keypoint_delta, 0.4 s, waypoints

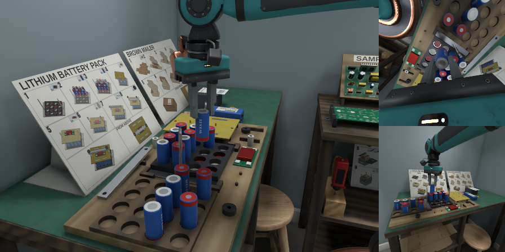R 27 224 633, 0 100 -1, -90 0 -44, 31. Camera 1217, 0 38 92, 100 1 0

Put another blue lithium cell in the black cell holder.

R511523590494501500505501505
